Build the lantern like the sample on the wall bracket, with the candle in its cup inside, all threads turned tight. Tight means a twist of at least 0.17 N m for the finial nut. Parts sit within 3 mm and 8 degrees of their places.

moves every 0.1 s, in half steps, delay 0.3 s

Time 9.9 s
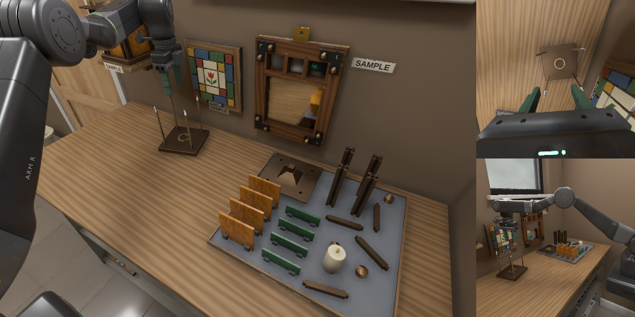C541 R446591441500600499527501596062e423524351

hold
R500498498
hold
hold
hold
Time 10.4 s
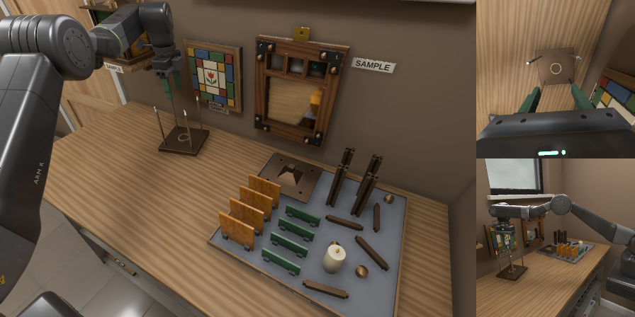C541 R444597446501600500524500597062e422531356

hold
hold
hold
hold
R503496493
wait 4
R501498496
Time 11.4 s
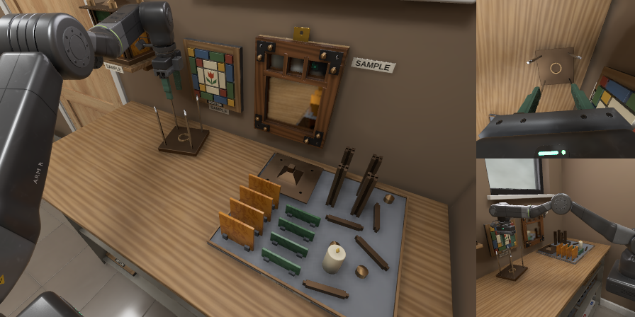C541 R444597446501600500525500597062e422531355

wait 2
R502498498
hold
R502500498
R504510497500500502500
R506526499
R504550499
R502568498500502500500
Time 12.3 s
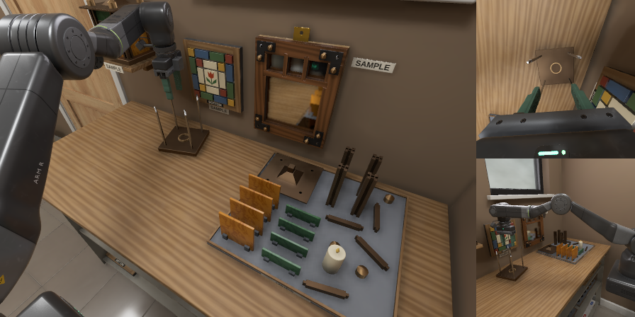C541 R444597446501600500525500597062e422531355

R499578496
R501580496
R502582498
R502582498
R500582498
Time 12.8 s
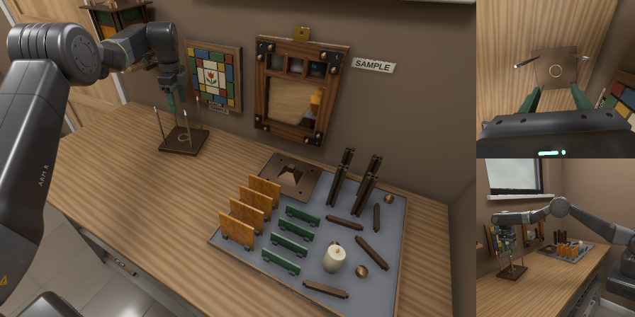C541 R445612446500600500525501597062e423535357

R499580496
R499570496
R502556498
R502538498
R502524498
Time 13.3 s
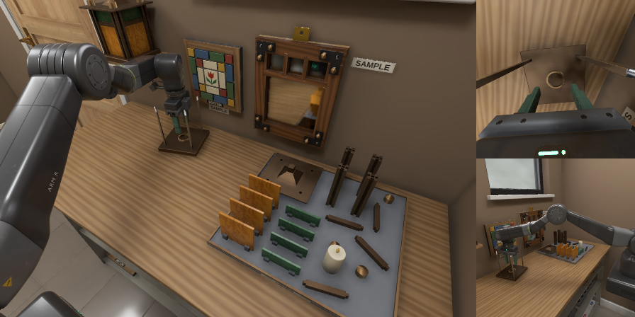C541 R445634446500600499525501597062e423544361

R500512498
R500504498
hold
R501498496500500500460
R501498496500500500460
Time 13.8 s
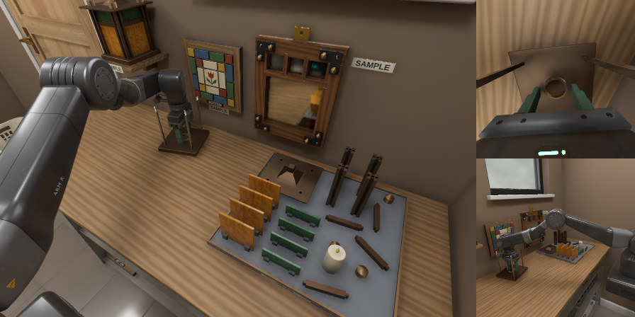C541 R445645446500600500525500597062e424550363

R502498498500500500460
hold
R500498498500500500460
R500498498500500500490
R500498498500500500490
R500498498500500500490
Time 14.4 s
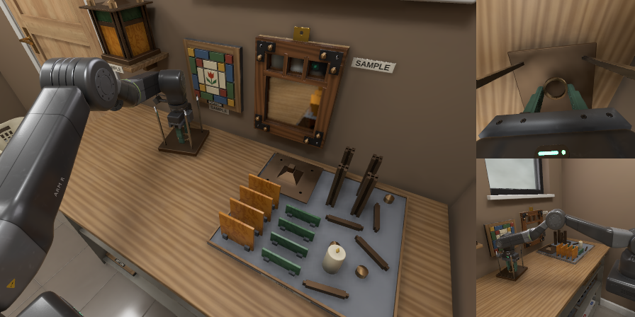C541 R445645446500600499525501597048e424550363

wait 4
R496498489
R491498477
R487496466
R483496457
R479496449
R479498447
R480498453
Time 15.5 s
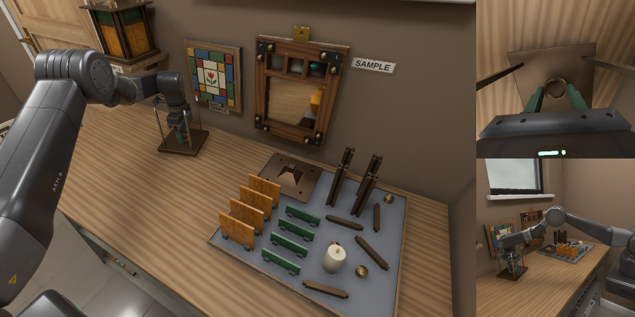C541 R445645445501600501526499597048e423546362

R484496460
R490496469
R493496477
hold
hold
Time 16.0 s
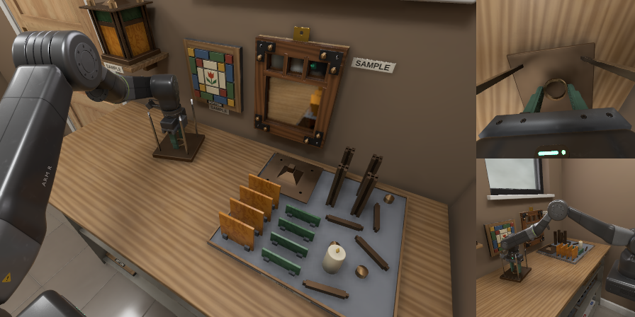C541 R441645437500600501526499597048e421538359

R502498498500500500500
hold
hold
hold
R502498498500500500514
